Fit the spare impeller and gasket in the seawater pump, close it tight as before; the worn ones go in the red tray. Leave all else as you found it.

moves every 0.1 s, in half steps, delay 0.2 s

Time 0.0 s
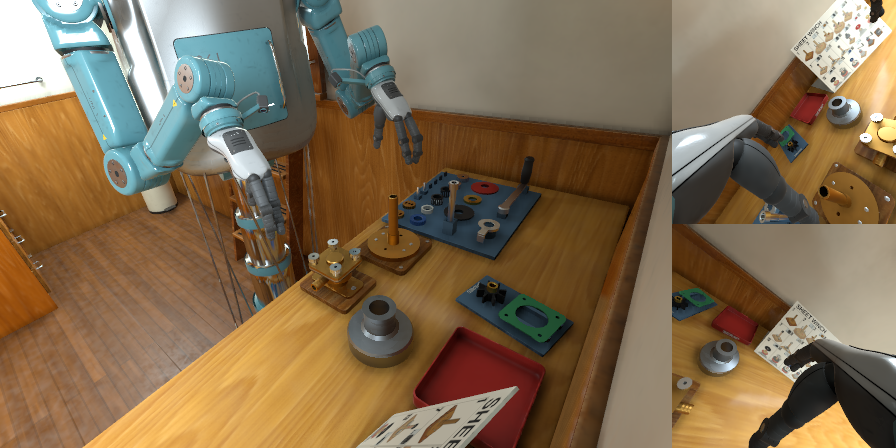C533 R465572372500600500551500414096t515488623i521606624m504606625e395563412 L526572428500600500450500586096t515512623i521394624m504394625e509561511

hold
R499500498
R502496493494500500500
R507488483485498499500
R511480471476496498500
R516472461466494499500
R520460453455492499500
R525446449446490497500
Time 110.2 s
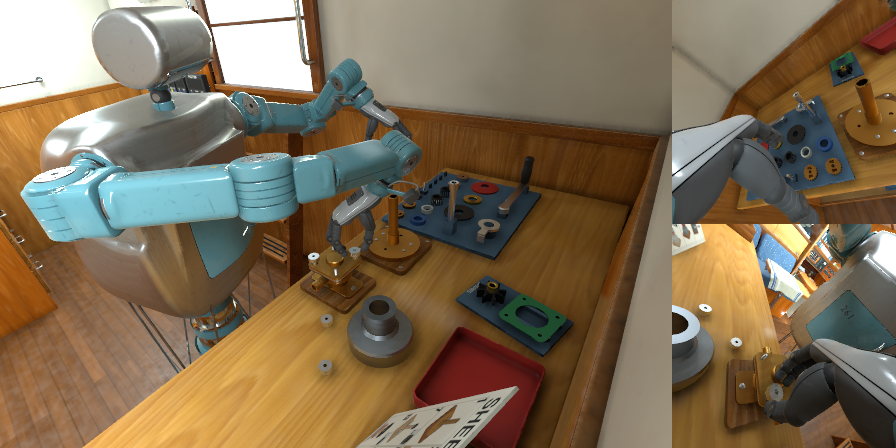C533 R501615402501600500400501509032t516523624i524570626m506570625e469560361 L527591480500600500405500531096t515512623i521394624m504394625e471582540

R500504500501614502500
R500508500503608501500t500504500i500495500m500497500
R500508500502592499500t500505500i500494500m500496500
R498506501502568499500t499505500i500494500m500496500
R498504501502536499500t499504500i500494499m500496500
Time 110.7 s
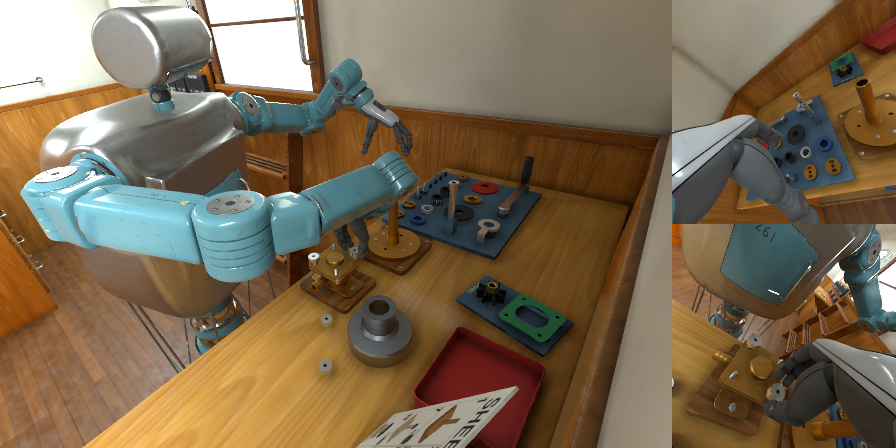C533 R501616402500600499448501586030t516524624i524569626m506570625e464561338 L527591480500600500405500531096t515512623i521394624m504394625e471582540

Rt500499500i500494500m500496500
Ri500494500m500496500
Ri499500500m500496500
Rm500496500
Rt500503500i499496499m500499500
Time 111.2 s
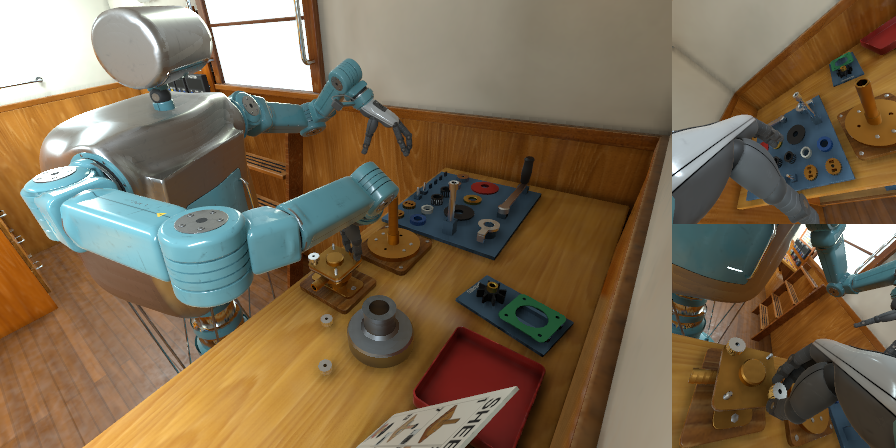C533 R500616402500600500477500597021t515526624i524561626m506562625e460560329 L527591480500600500405500531096t515512623i521394624m504394625e471582540

R501502497t501515496i499490497m500495497
Rt502523493i498486496m499490495
Rt503524492i498486495m499489495
hold
Rt503525491i497485494m500488495
Rt502521493i496487495m500490496
R502502499498484501500t502523492i496486495m500489495
R502502499498460501500t503526490i496485494m499487494
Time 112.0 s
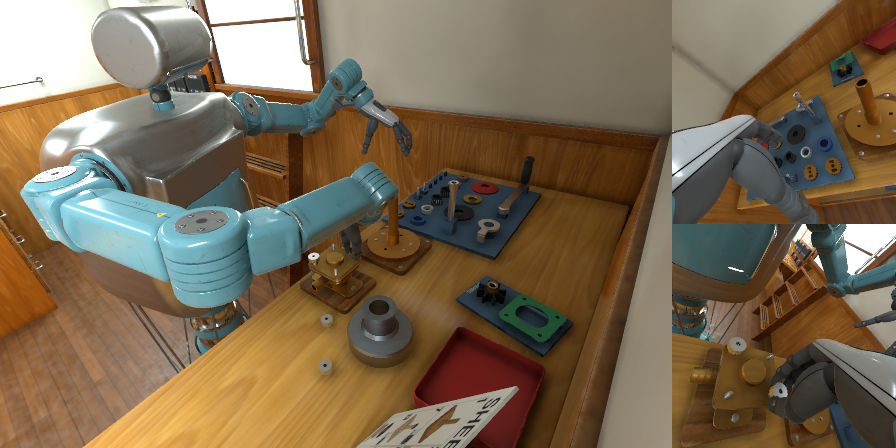C533 R500617402500600500477500597016t515529624i525558626m506561625e459560329 L527591480500600500405500531096t515512623i521394624m504394625e471582540

R502502499499430498500t503529489i496482493m499486494
R499502498499404498500t503529488i496482492
R501502497500390500500
R502502499498386501500
R500500500498386501500
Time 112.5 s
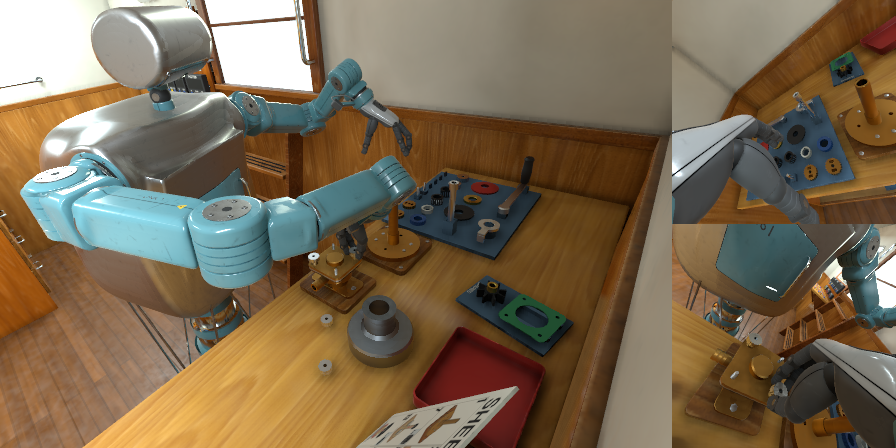C533 R501617402501600500428501569015t515530624i525559626m505561625e467562347 L527591480500600500405500531096t515512623i521394624m504394625e471582540

R500500500499386498500
R500500500499386498500
R500500500497384499500e499474558
R500500500497384499500
R500500500500386500500
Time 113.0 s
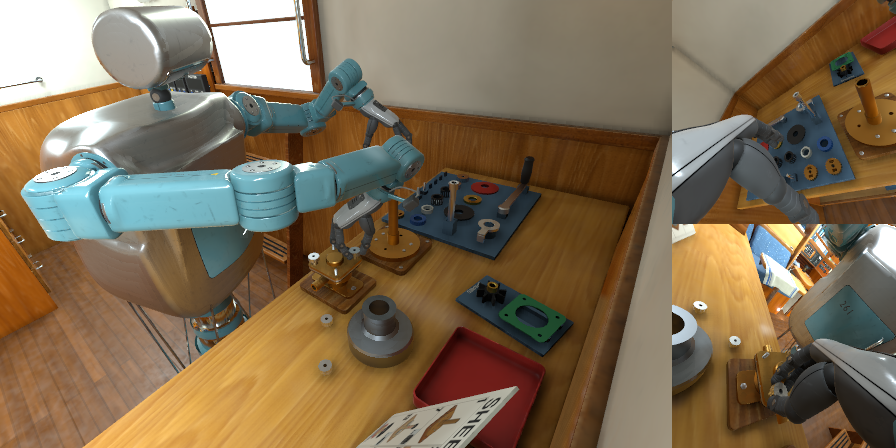C533 R501617401501600501404501473015t515530624i526558625m505560624e469559371 L527591480500600500405500531096t515512623i521394624m504394625e471582540

R499502498501388502500e502486487
R499500498500388500500e502492470
R500500500500386500500e501500455
R500500500500386500500e499496448
R500500500500388500500e496498440
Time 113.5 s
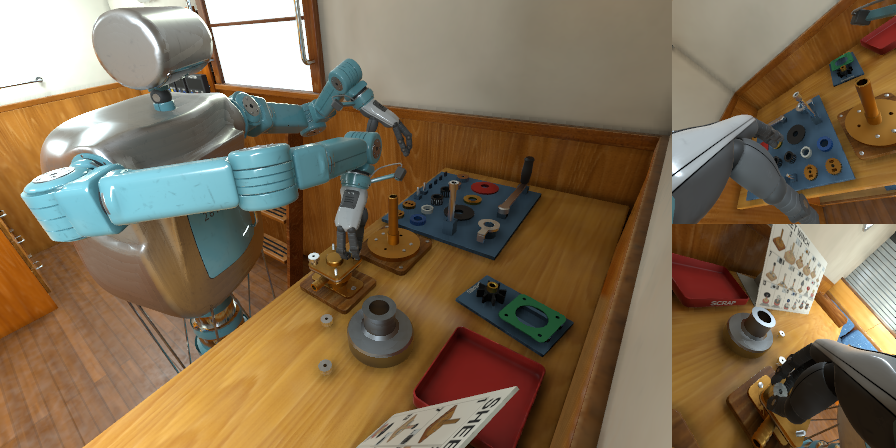C533 R501617401500600500466500406015t516529624i526558625m505560624e469555369 L527591480500600500405500531096t515512623i521394624m504394625e472582540

R500500500500388500500e492504422
R500500500503388501500t503530488i495482493
R499500498503386501500
R499500498500386500500e472482408
R499502498500388500500
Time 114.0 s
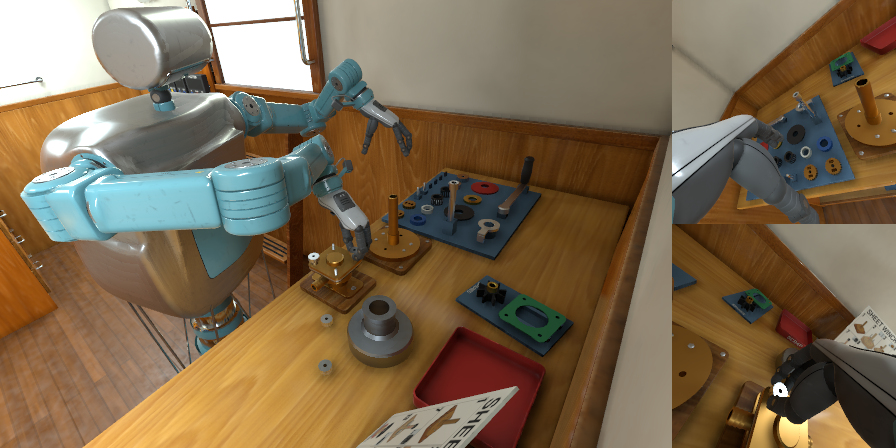C533 R501616402500600500564500424014t516529624i526558625m505560624e468554352 L527591480500600500405500531096t515512623i521394624m504394625e472582540

R499502498503388501500
R499500498503386501500t501529488i493483492m501488494
R499502498501390502500
R497502497501396502500e466462457
R499502496503412501500e478442484
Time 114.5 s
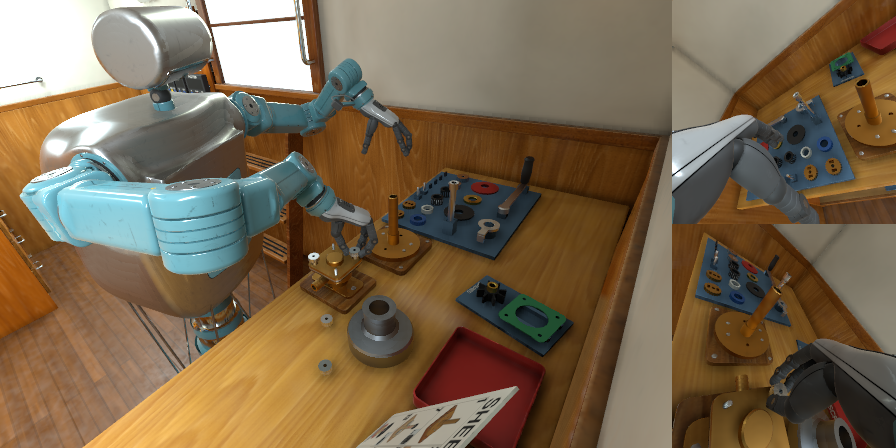C533 R501616402500600499596501528014t516530624i526556625m505561625e457549326 L527591480500600500405500531096t515512623i521394624m504394625e471582540

R502500495503434501500
R503496497503458501500
R503492497503482501500
R503488497
hold
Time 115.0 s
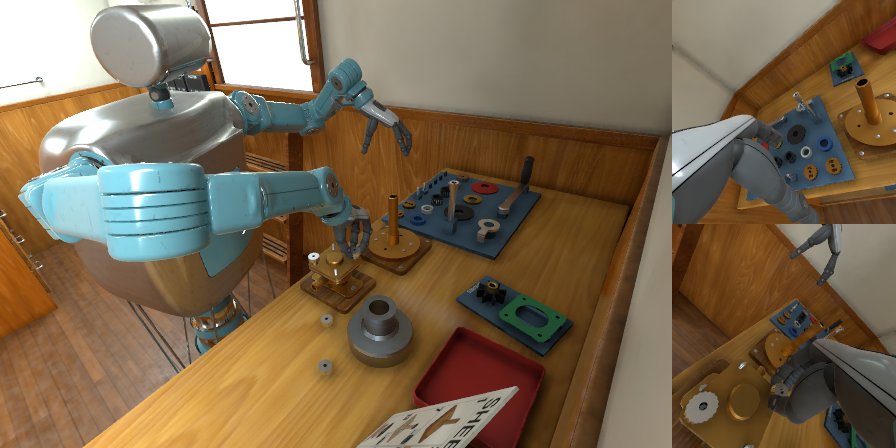C533 R500616402500600499561501579014t514531623i526557625m506562625e454541324 L527591480500600500405500531096t515512623i521394624m504394625e471582541

hold
hold
R504502499
R504508499t503521493i495486494m500488495
R503508497t501507498i498495498m500496498
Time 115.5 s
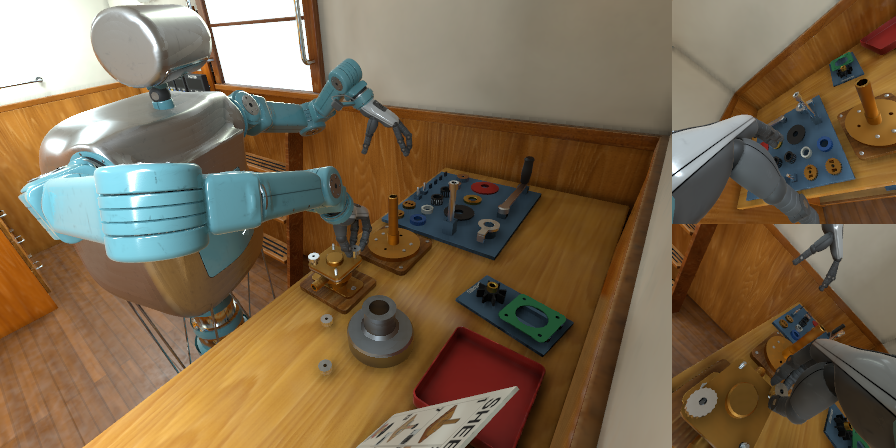C533 R500615402500600499560501580014t514531623i526557625m506562625e454541324 L527591480500600500405500531096t515512623i521394624m504394625e471582541

Rt500499500i500501500m500501500
Ri501501500m500501500
Rt500499500i500501500m500502500
Rt500498500i500501500m500502500
Rt500495500i500506499m500505500
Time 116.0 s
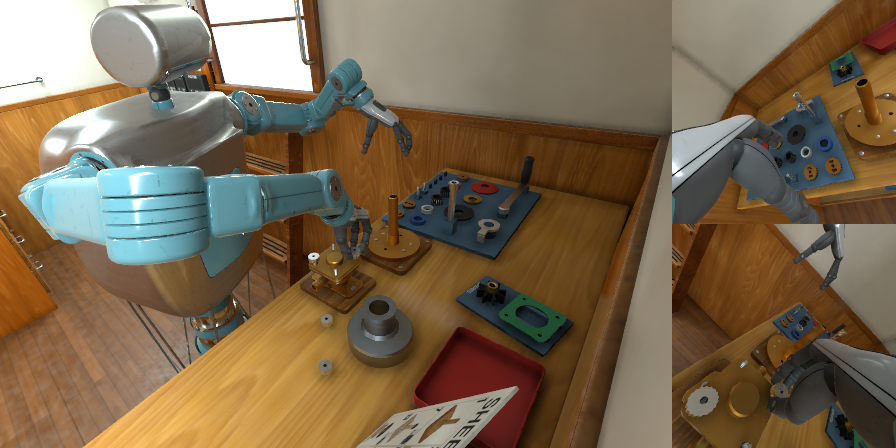C533 R500616402500600499560501580018t515529624i526560626m506564625e454542324 L527591480500600500405500531096t515512623i521394624m504394625e471582540

Rt500493500i499511499m500507500
Rt500496501i499512499m500504500
R501500502t500499501i498506500
Ri498500500
R500498500500506500500t501501500
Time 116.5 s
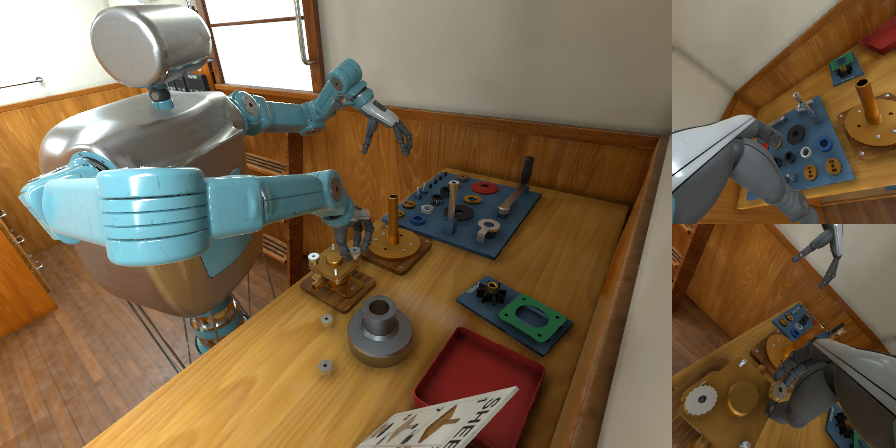C533 R501616402500600499561501579033t514523624i526570625m506571625e454542324 L527591480500600500405500531096t515512623i521394624m504394625e471582540

R500498500500516500500
R498496501500540500500e500514494
R498492501500564500500e507542495
R502490499500580500500e513534508
R504494499500594500500
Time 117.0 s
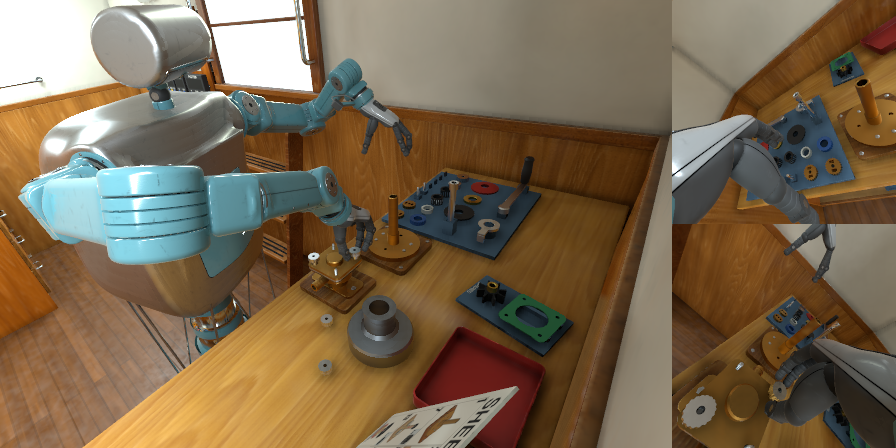C533 R501616402499600499572501570032t515524624i524570625m506571625e454543323 L527591480500600500405500531096t515512623i521394624m504394625e471582540

R501496502499604498500
R501502502499608498500
R502502499500608500500
R499502498500608500500e536500591
R498500501498610501500
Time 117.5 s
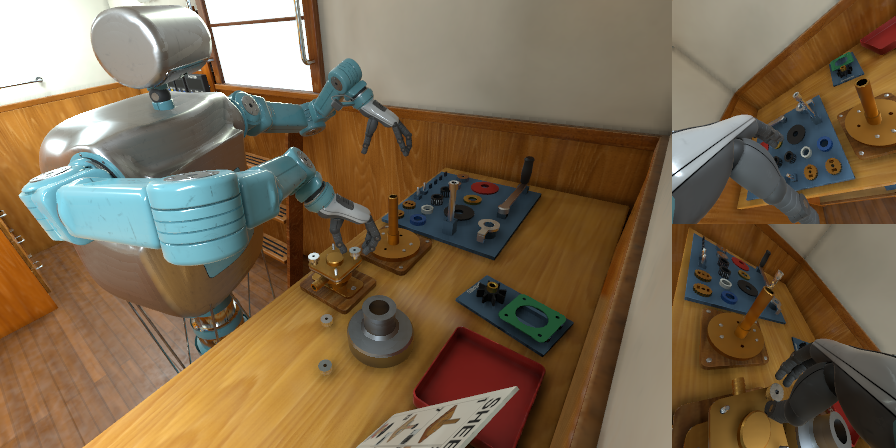C533 R501615402500600500600500490032t515524624i524570625m506570625e461548334 L527591480500600500405500531096t515512623i521394624m504394625e471582540

R498500501498610501500e524526587
R498502501499608503500
R497502499501608502500
R497502499500608500500e507510563
R497502499498608501500e502488561
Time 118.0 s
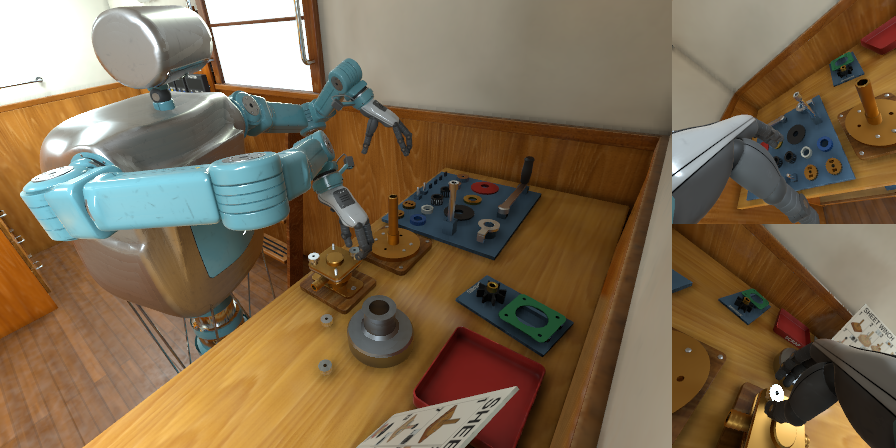C533 R501615401500600501545501411032t515524624i524570625m506570625e468553356 L527591480500600500405500531096t515512623i521394624m504394625e471582540

R500500500498608501500e500488555
R500502500499608498500e500498542
R500506500499602498500t500504500i500497500m501496500
R500508500500586500500t500505500i500496500m501495500e500516513
R500508500500562500500i500496500m500495500
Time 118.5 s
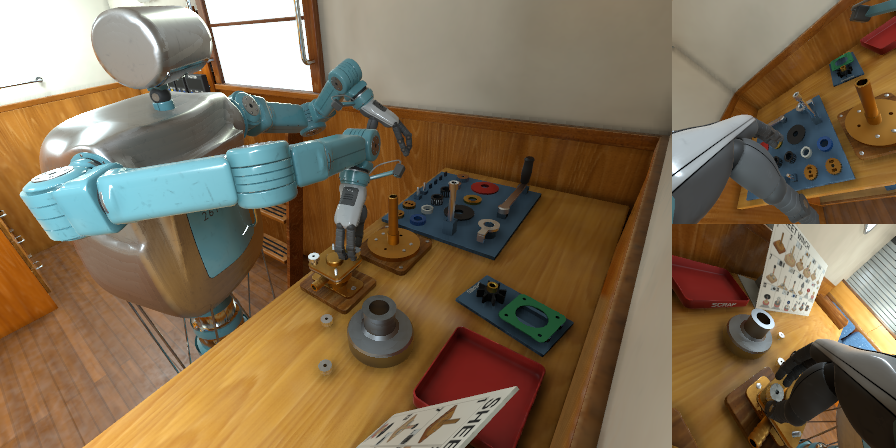C533 R501615401500600500449500414032t515524624i524570625m506570625e469554371 L527591480500600500405500531096t515512623i521394624m504394625e471582540

R502504499500532500500t500501500i500496500m500495500
R500500500500510500500t500499500i500496500m500495500
Ri500496500m500495500
Ri500496500m500497500
Ri500496500m500500499
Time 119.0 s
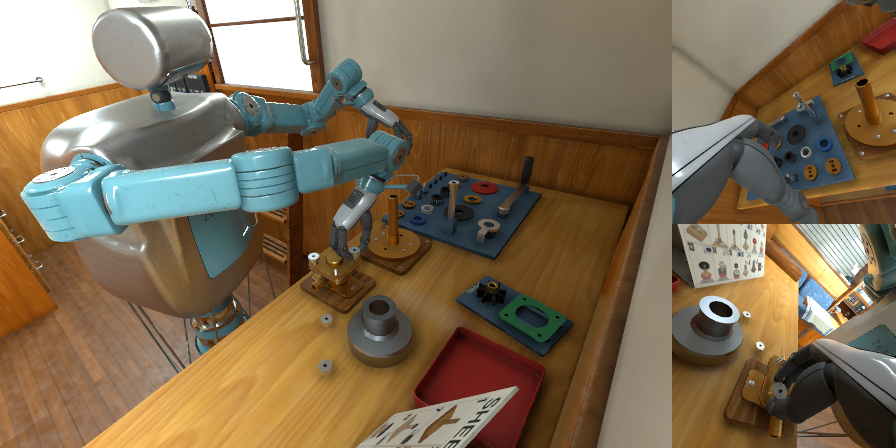C533 R501616401500600500415500447022t515526625i524564625m507563626e469557372 L527591480500600500405500531096t515512623i521394624m504394625e472582540

Ri500496500
Rt500504499i500499500m500497499
Rt501516496i499494498m499491497
Rt502524492i498490496m499487495
Rt502523493
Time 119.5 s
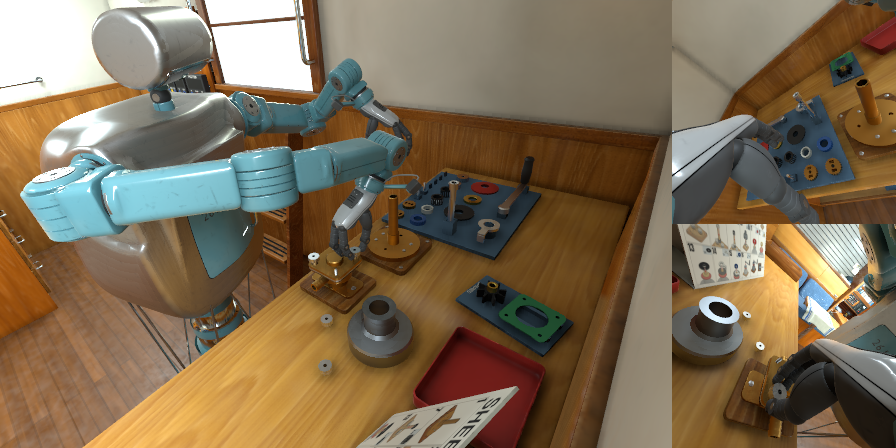C533 R501616401500600500415500447019t515527624i524560626m507561625e469557372 L527591480500600500405500531096t515512623i521394624m504394625e472582540

Ri498489496
hold
R501500502500482500500
R500500500500458500500
R500500500500428500500
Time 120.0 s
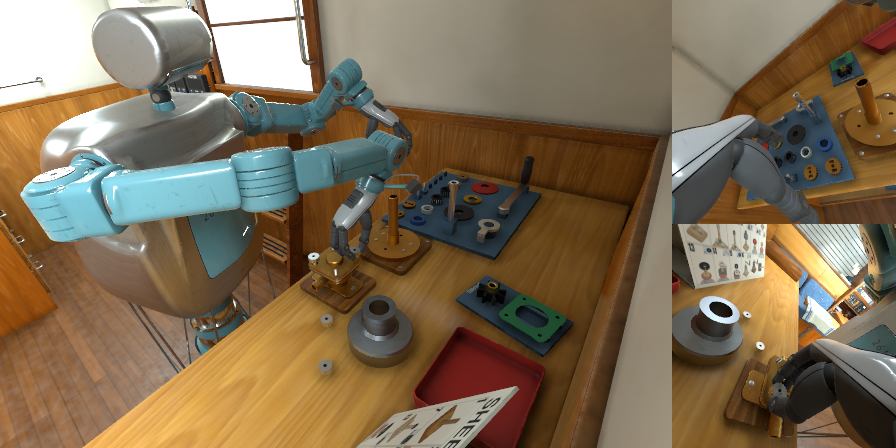C533 R501616401500600500416500446016t515529624i524560625m506560625e469556373 L527591480500600500405500531096t515512623i521394624m504394625e472582540

R502500499500400500500t502524492i498489496m499487495e502492480
R502500499500384500500t502527490i497487495m499486494e501500461
R500500500500380500500t503530488i497485494m500484493e501502449
R500500500500380500500t503531488e499496441
R501500502501382502500e495500430
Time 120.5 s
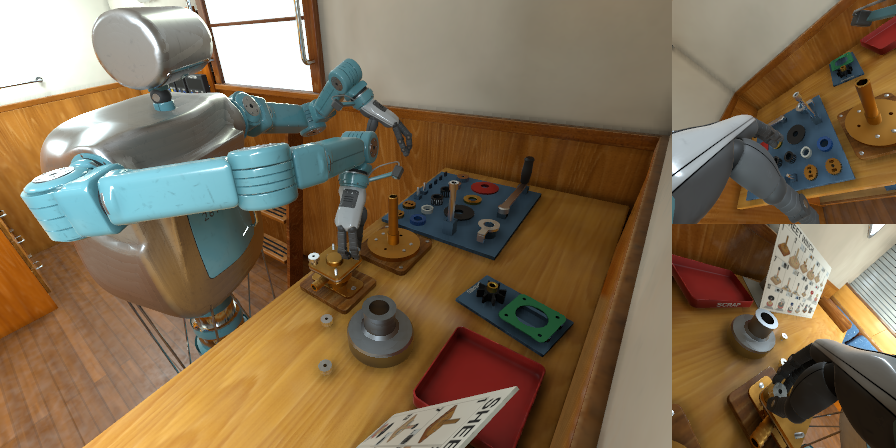C533 R501616401500600500472500404016t515529624i524560625m505560625e469555368 L527591480500600500405500531096t515512623i521394624m504394625e472582540

R501500502500382500500m498484492
R501500502500380500500
R501500502500380500500
R499500503501382502500
R498500501501382502500
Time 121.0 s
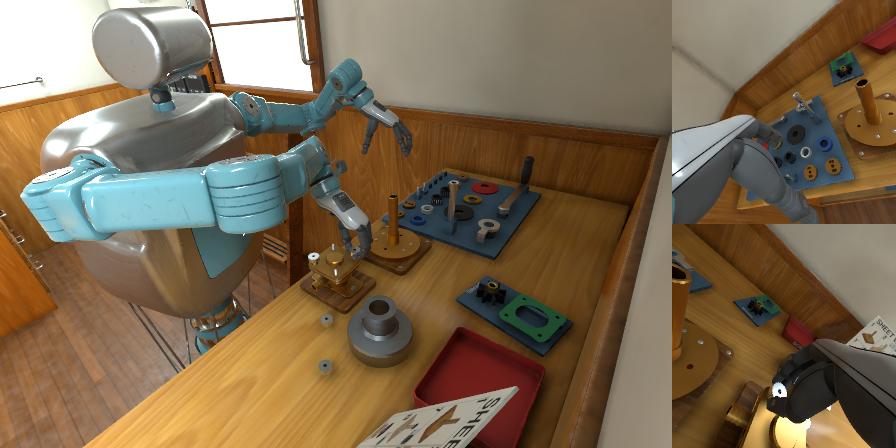C533 R501616402500600500580500441016t515529624i524559625m508560626e466550345 L527591480500600500405500531096t515512623i521394624m504394625e472582540

R498500501501380502500
R498500501500386500500
R496502501501394502500e467476452
R496500501501406502500e476452481
R497500499503428501500
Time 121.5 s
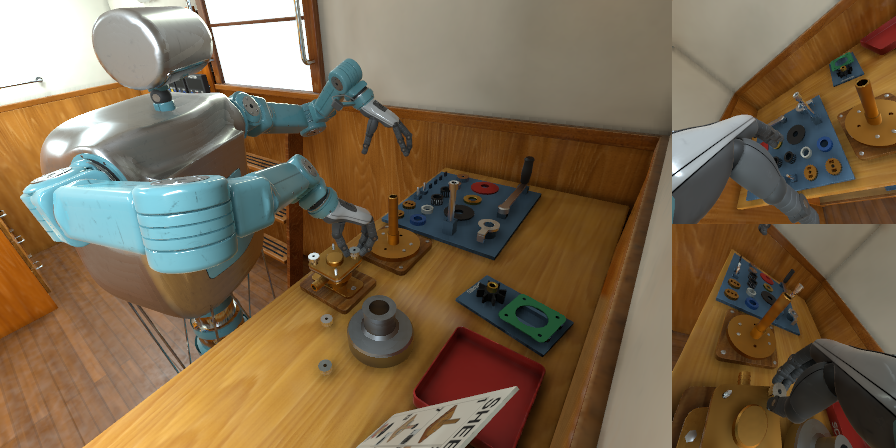C533 R501616402500600499594501533016t515529624i524559625m508560626e457547327 L527591480500600500405500531096t515512623i521394624m504394625e472582540

R499496498503454501500i497486495m497483491
R500494500501478502500
R502490499501494502500
Rt503525491i498488495m501486493
R500496500t502521493i498489496m502488495
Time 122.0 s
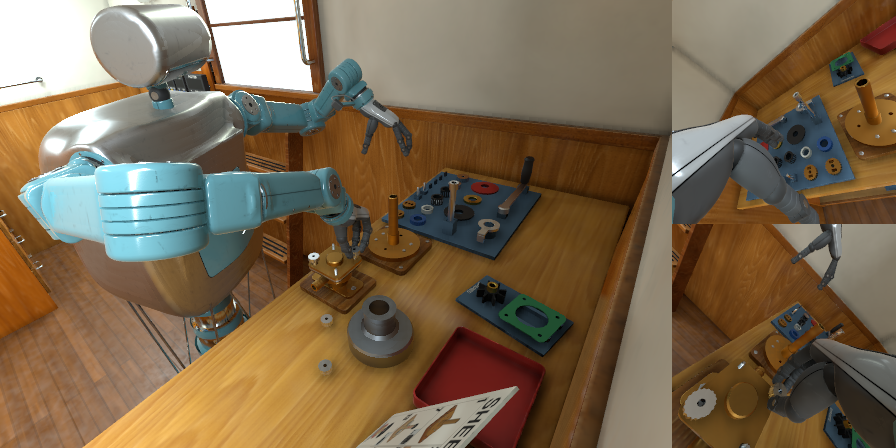C533 R501615402500600499560500580015t515530624i524560625m504560625e453541324 L527591480500600500405500531096t515512623i521394624m504394625e471582540

hold
R500500500i498490496
R500496500
R500488500
R500478500
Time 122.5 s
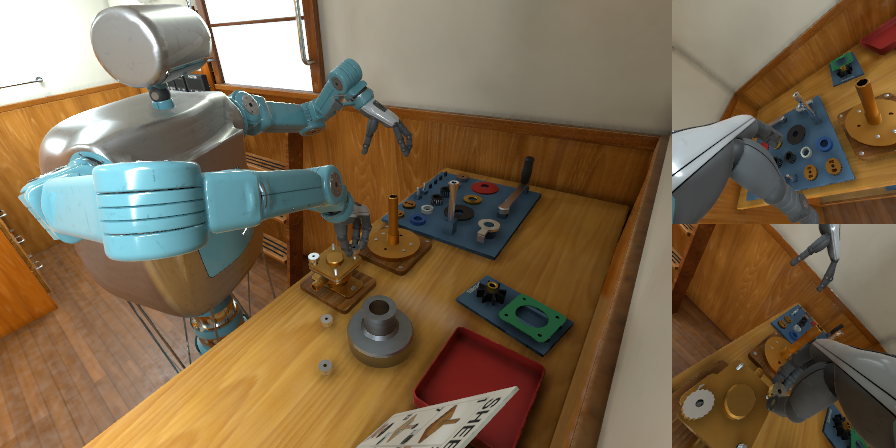C533 R501614402500600500561500579016t515529624i524560625m507560626e453540324 L527591480500600500405500531096t515512623i521394624m504394625e471581541

R500472500
R496474495500510500500
R486486479500536500500e485488482
R479496465498560501500e481500475 Le504502499
R477498459500572500500t502523492m499487493
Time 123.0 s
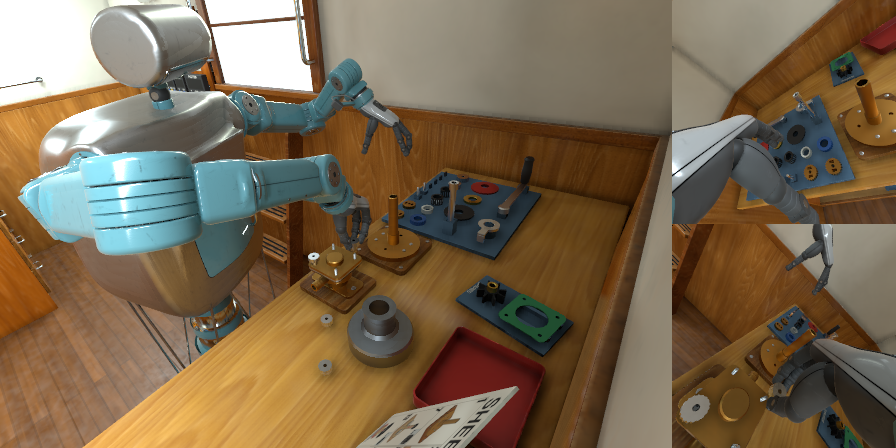C533 R500609401500600500566500575016t516529624i524560625m507560626e451537322 L527591480500600500405500531096t515512623i521394624m504394625e471582540

R475496458500580500500t502526490i498488495m498485492
R468502450500594500500t502529488i497486495m498484491
R465504442500608500500t503531488m499484492
R464510438500614500500e522498526
R463520437500616500500t502530488i498485494e529494536
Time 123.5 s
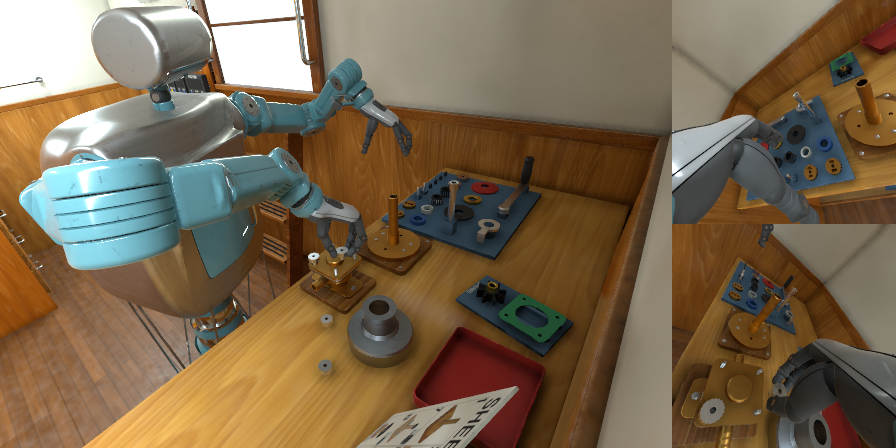C533 R493609389500600500599500511015t516530624i524560625m505559625e449538319 L527591480500600500405500531096t515512623i521394624m504394625e471582540

R463534435499616503500e531504542
R461546435499616503500
R461552435499616503500e526532527
R459558436499616503500e520522521
R461556437499614503500e510526505
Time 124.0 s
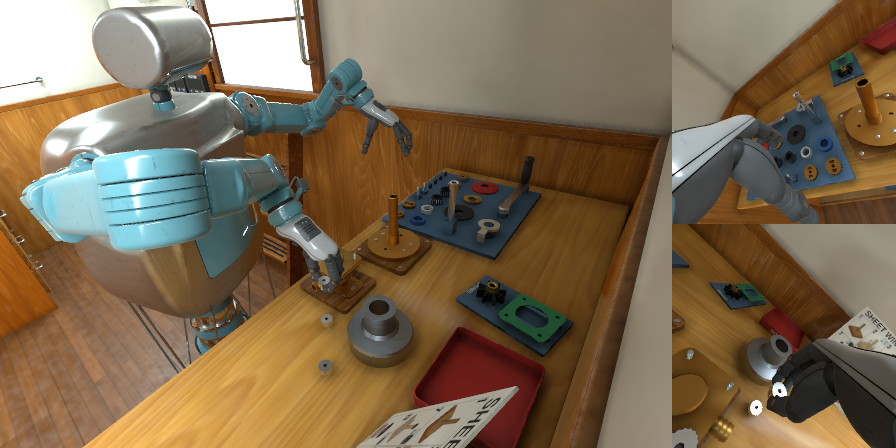C533 R483616372500600501558501419015t515529624i525559625m506560625e456542327 L527591480500600500405500531096t515512623i521394624m504394625e471582540

R465556440499610503500e499538485
R468556452499590503500
R477554465498564501500
R487542481500534500500
R497528492500512500500
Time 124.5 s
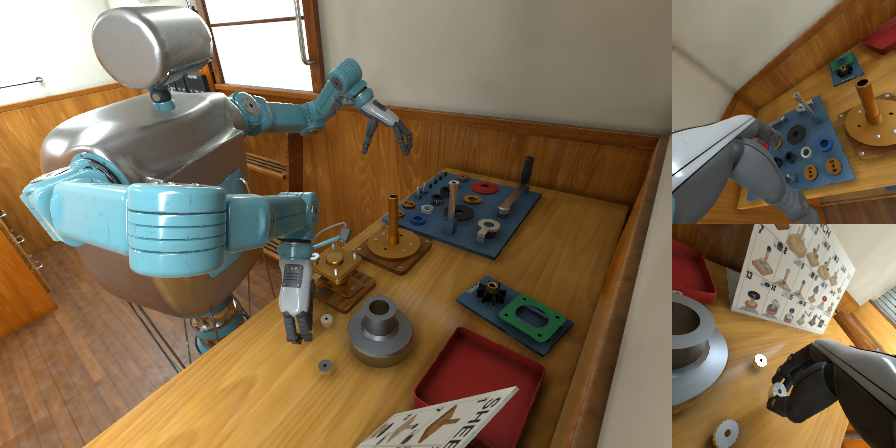C533 R475629358500600501474501403015t515529624i525559625m506560625e456549325 L527591480500600500405500531096t515512623i521394624m504394625e471582541

R500514500t502524491i497490496m499487493
R501508502t501516495i498493498m499491496
Rt500506499i499498500m500497499
Rt500500499i501500500m501500500
Rt500499500i500501500m501501500
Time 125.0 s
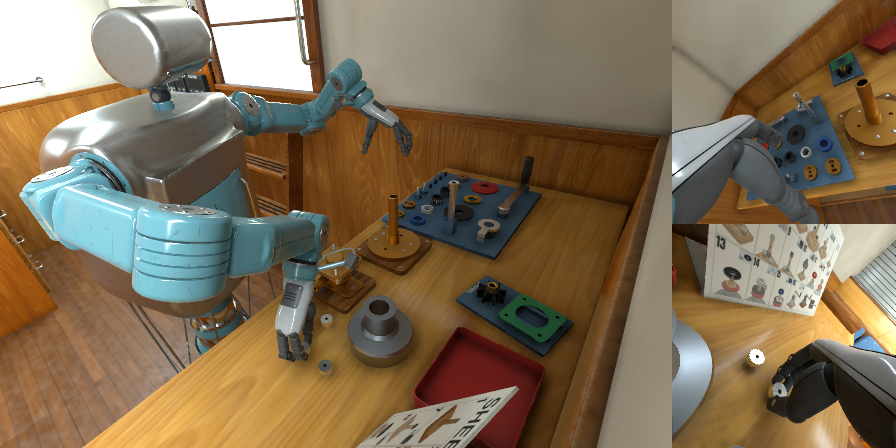C533 R473637355500600500460500408016t515529624i525559625m506559625e456554324 L527591480500600500405500531096t515512623i521394624m504394625e471582540

Rt500499500i500502500m500502500
Rt500499500i500503500m500502500
Rt500496500i500506500m500507500
Rt500494500i500509500m500509500
Rt500497500i499507500
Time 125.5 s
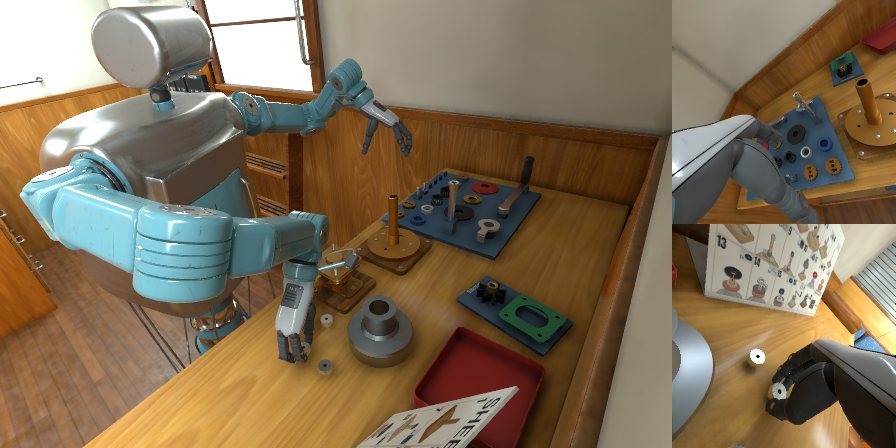C533 R473637355500600500460500408021t515526624i525562625m506562625e456554324 L527591480500600500405500531096t515512623i521394624m504394625e471582540

hold
Rt500501500m500501500
hold
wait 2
R500490500
R500478500
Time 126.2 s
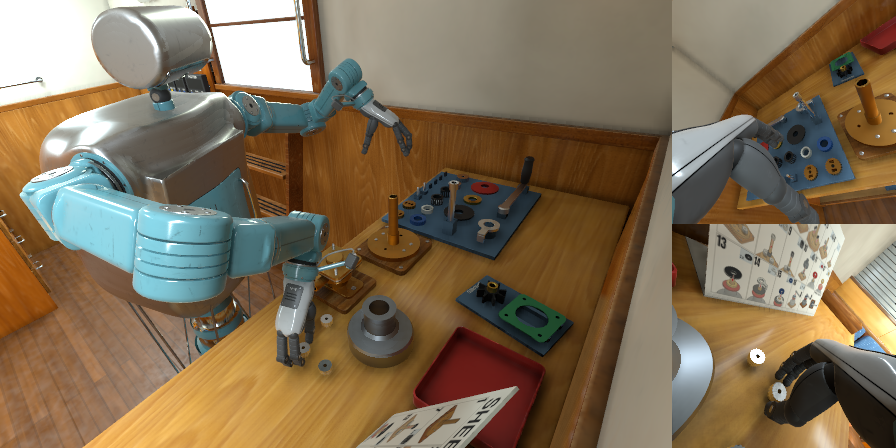C533 R473637355500600500460500408033t515522624i524570625m506571625e456554324 L527591480500600500405500531096t515512623i521394624m504394625e471582540

R500464500
R501454502500506500500
R501458521500534500500
R505468540500562500500
R507476551500576500500
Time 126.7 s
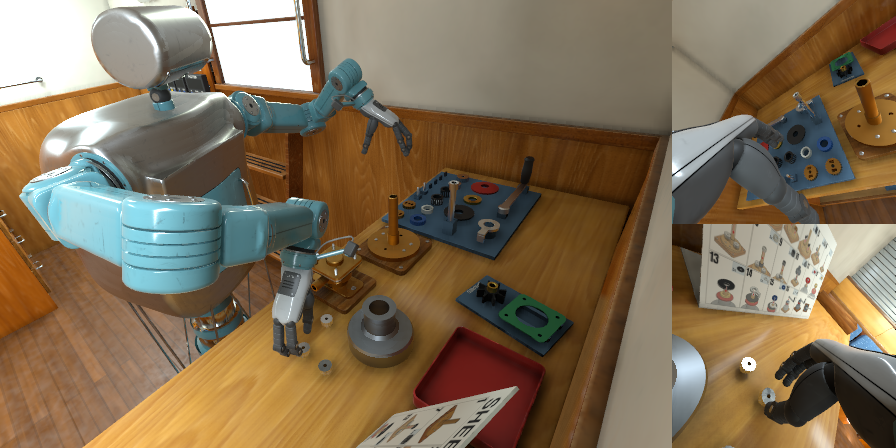C533 R473627357500600500451501413033t515522624i524570625m506571625e455550324 L527591480500600500405500531096t515512623i521394624m504394625e471582540

R506476553500582500500e514500523
R506470561501594502500e510498518
R509464569500608500500e505498509
R508464573500614500500e496496495
R508464573502614499500e490492484
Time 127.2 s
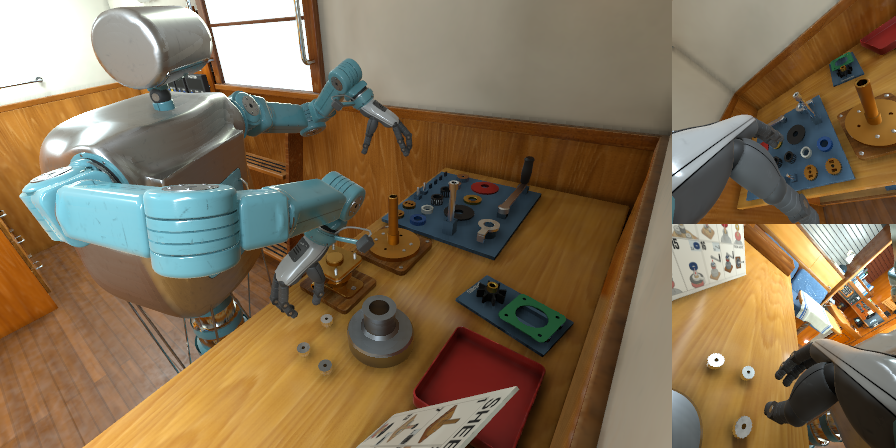C533 R475620373501600500403500478033t515522624i524570625m506571625e459550329 L527591480500600500405500531096t515512623i521394624m504394625e471582540

R508466573502616499500e483486474
R508472571502616499500
R508482571502612499500
R506494568502604499500
R505512551502582499500
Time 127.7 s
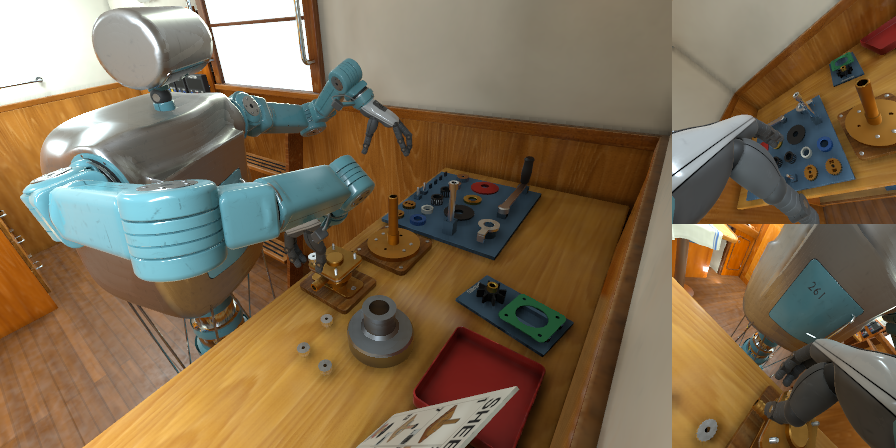C533 R477612390501600499425501567033t515522624i524570625m506571625e456547325 L527591480500600500405500531096t515512623i521394624m504394625e472582540

R504526535502556499500t500503500i500497500m500497500
R501528516502530499500t500506500i500495500m500495500
R499524504i500495500m500495500
Rt500505500i500495500m500494500
R498506501t500502500i500495500m500495500
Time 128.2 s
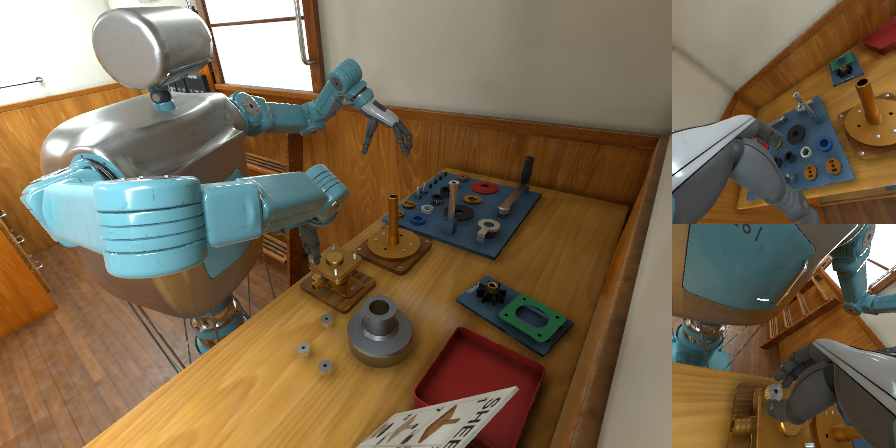C533 R479617400500600500472500596025t515527624i524566625m506567626e453544322 L527591480500600500405500531096t515512623i521394624m504394625e472582540

Rt500499500i500495500m500494500
Ri500499500m500494500
Rm500497500
Rt501514496i499494498m500496497
R499500498500490500500t502522494i498490497m499493496
R499500498500472500500t502519495
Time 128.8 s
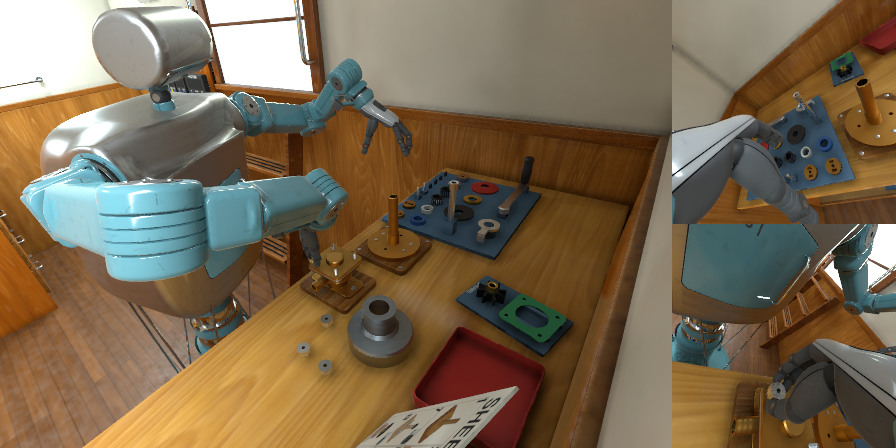C533 R478617401500600500472500596020t515526625i524562626m507560626e453545322 L527591480500600500405500531096t515512623i521394624m504394625e472582540

R500500500500450500500t503519494i498490496m499492496
R498500501500432500500t503522493i498487496m500490496
R498500501500414500500
R498500501498396501500m500491496
R497500499497386499500
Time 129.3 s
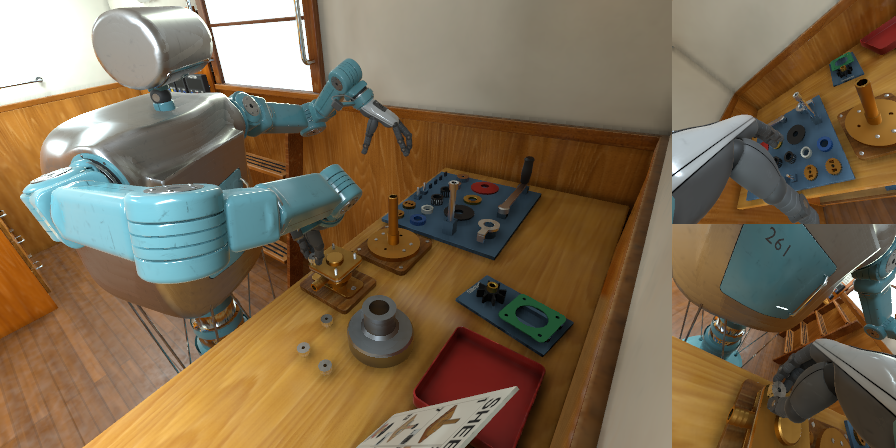C533 R478617400500600500442500581016t515530624i524562625m506560625e457549327 L527591480500600500405500531096t515512623i521394624m504394625e472582540

R497500499499384498500t503523491m500491495
R499500496500384500500t503526490i497485495m500489495e525494584
R499500496500382500500t503522492i498488495m500492496e518514570
R501500496497382499500t503521493m499491496e511530551
R502500495499384498500t504525491i497486495m499490495
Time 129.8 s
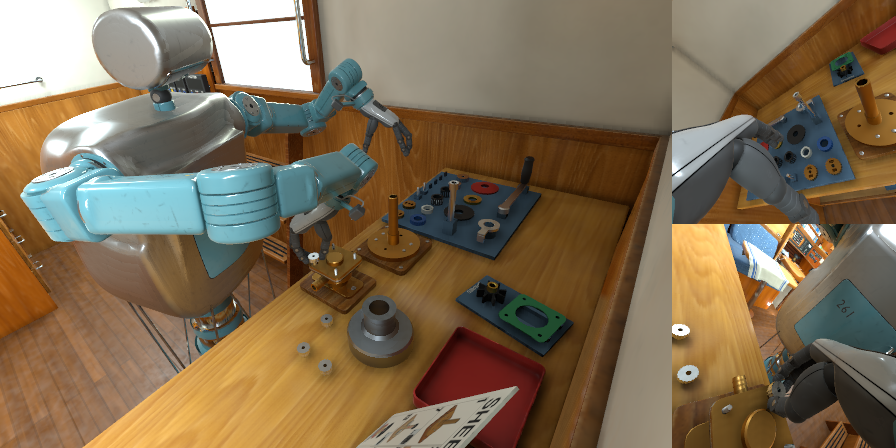C533 R478617401500600501400500493016t514530624i524562626m507559625e467552349 L527591480500600500405500531096t515512623i521394624m504394625e472582540

R503500497500384500500t504523492i497487496
R503500497500384500500t504525491i497486495
R503500497499384498500t505527489i498484494m499488494e500498500
R504500499499384498500t505530487i497483493m499487493
R504500499500384500500t505530488e496494476
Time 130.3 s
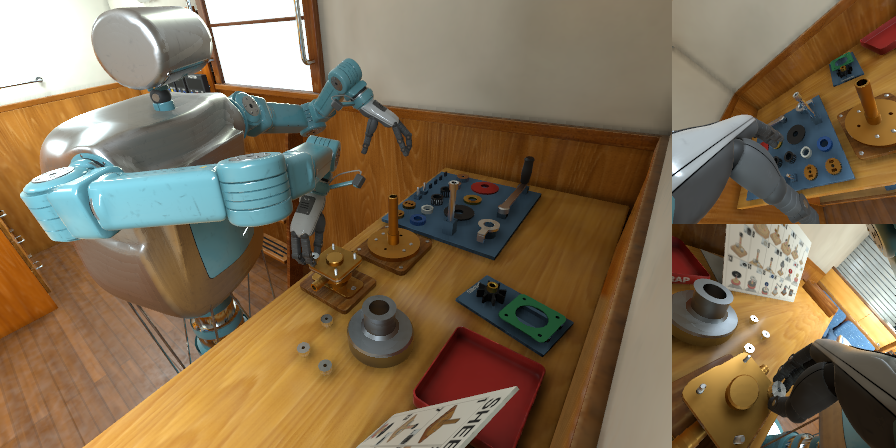C533 R478617400500600501470501405016t514530624i524562625m506560625e469554358 L527591480500600500405500531096t515512623i521394624m504394625e472582540

R504500499500384500500m500487494e493492456
R504500501502384499500
R504500501502384499500
R503500501502384499500
R503500503501384502500
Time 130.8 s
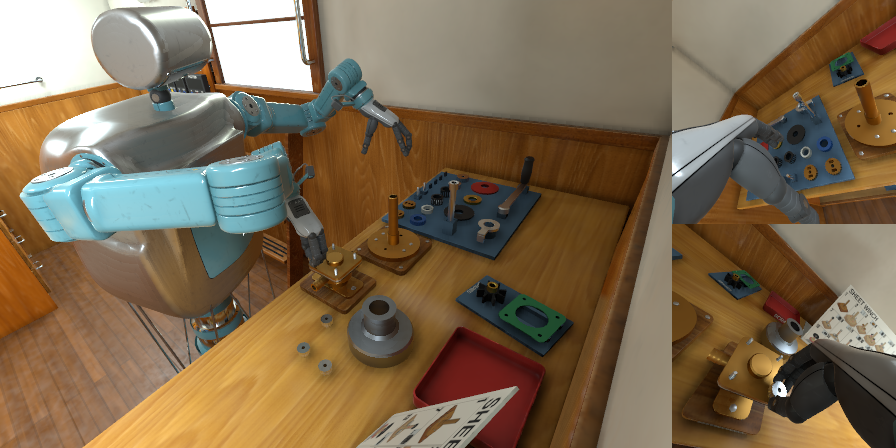C533 R478617400500600500570500428015t514530624i523561625m506559625e466549347 L527591480500600500405500531096t515512623i521394624m504394625e472582540

R501500504501382502500
R501500504503382501500
R499500503503384501500
R497500503501384502500e441464434
R497500503503398501500t503518494i499491497m500493497 Le500498500
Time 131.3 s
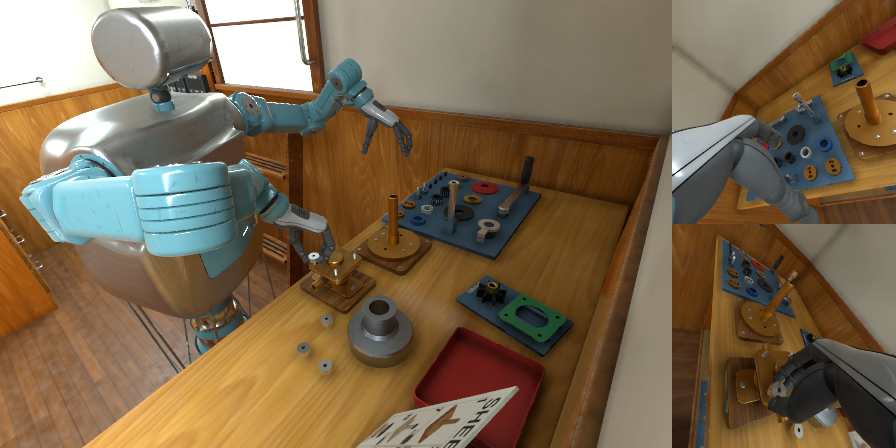C533 R479617400500600499596501527015t514530624i523561625m506559624e453543323 L527591480500600500405500531096t515512623i521394624m504394625e471582540

R497500503503426501500t500502500i500499500m500499500
R497498503503458501500t500499500i500501500m500501500
R496498501500488500500t500499500i500501500m500501500
R496496499500524500500t500499500i500502500m500502500
R498492501501566502500t500498500i500502500m500502500e511542496
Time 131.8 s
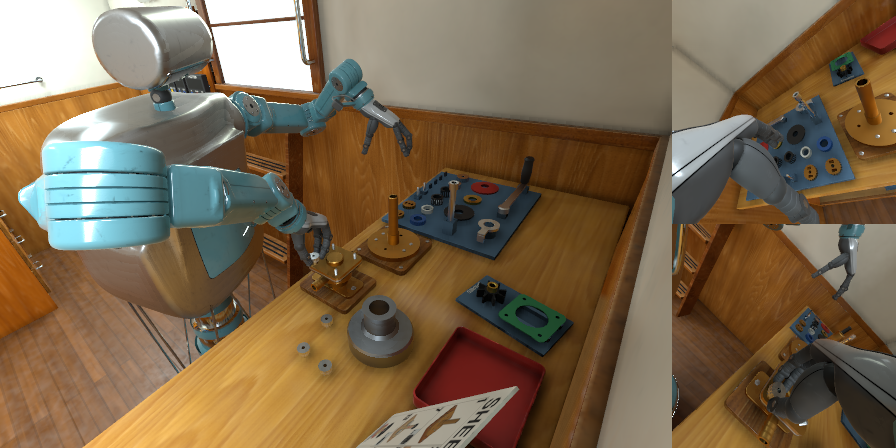C533 R479617400500600499558501581019t514527624i523563625m506560625e447534319 L527591480500600500405500531096t515512623i521394624m504394625e471582541

R500490500500596500500t501494500i500507500m500508500e531536521
R503492501499612498500t501496500i500506500m500508499e551522556
R503496501501616497500t501498500i500504500e562522580
R502498499501618497500m500502500
R501498497499618498500
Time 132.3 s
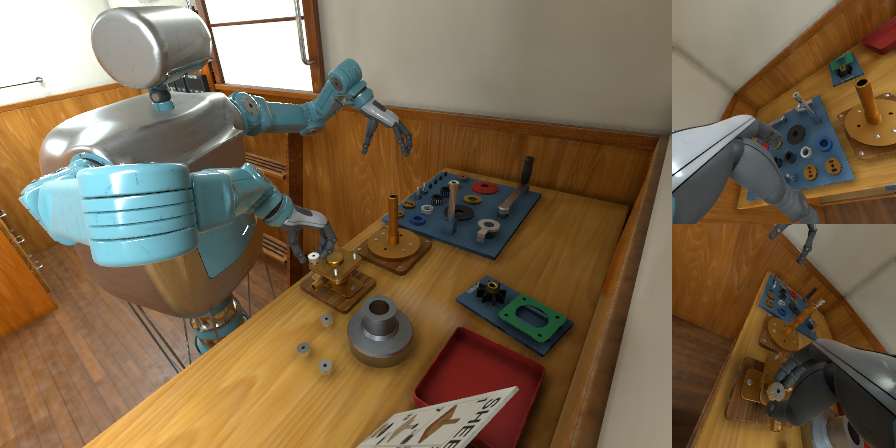C533 R478616400499600499597501523032t514523624i524570625m506570625e457542328 L527591480500600500405500531096t515512623i521394624m504394625e471582541

R500496500497618499500e543510601
R498498501497618499500e532508593
R500498500499618498500e524536574
R499500498499616498500
R499500498498614501500
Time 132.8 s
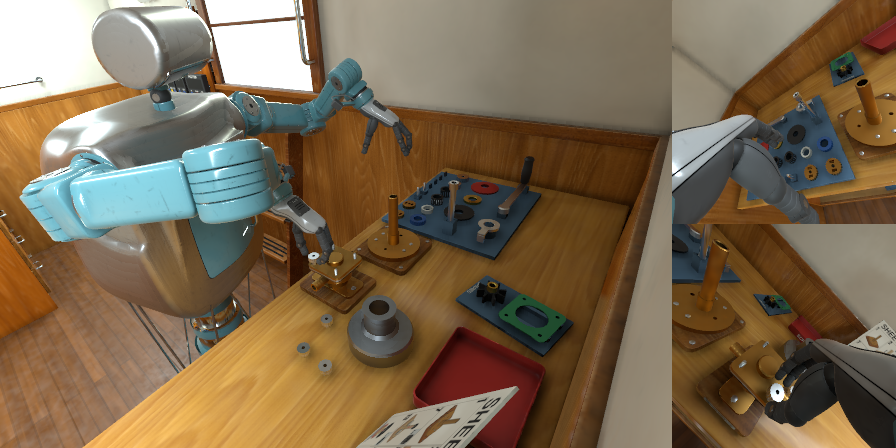C533 R478615400499600501567501426032t515523624i524570625m506570625e467548351 L527591480500600500405500531096t515512623i521394624m504394625e471582541

R500498500498614501500e506522530
R498500501498614501500
R500500500499614498500e501514504
R499500498499614498500
R499500498500614500500
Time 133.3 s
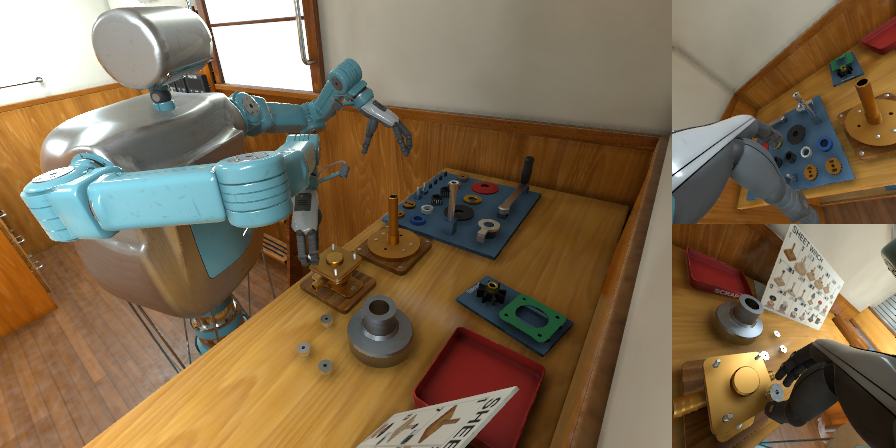C533 R478615400499600501467500406032t515523624i524570625m506570625e469555358 L527591480500600500405500531096t515512623i521394624m504394625e471582541

R498500501500612500500e493510462
R500500500500612500500e489488451
R500500500500614500500
R500500500500614500500
R500500500500614500500e470516413
